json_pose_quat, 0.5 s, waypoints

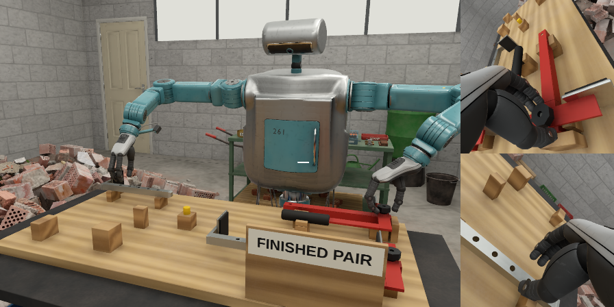R 460 -493 895, 0 0 -100, 100 0 0, 36, tips 15 22 124, 21 72 125, 4 73 125. L 450 306 887, 0 1 -100, -39 92 1, 39, tips 15 -20 125, 21 -74 126, 4 -73 125. Base. Camera 1411 221 1222, -92 -33 -22, -34 94 0
{"right": {"position": [0.460, -0.493, 0.895], "rotation": [0.000, -0.708, -0.707, 0.001], "gripper": 0.036, "thumb": [0.015, 0.022, 0.124], "index": [0.021, 0.072, 0.125], "middle": [0.004, 0.073, 0.125]}, "left": {"position": [0.450, 0.306, 0.887], "rotation": [0.000, 0.198, -0.980, -0.005], "gripper": 0.039, "thumb": [0.015, -0.020, 0.125], "index": [0.021, -0.074, 0.126], "middle": [0.004, -0.073, 0.125]}, "base": [0.000, 0.000, 0.000]}

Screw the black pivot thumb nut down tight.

{"right": {"rotation": [-0.001, -0.708, -0.707, 0.000], "index": [0.022, 0.072, 0.125], "middle": [0.004, 0.073, 0.126]}, "left": {"position": [0.449, 0.305, 0.888], "rotation": [-0.001, 0.549, -0.836, -0.004], "thumb": [0.015, -0.019, 0.124]}}
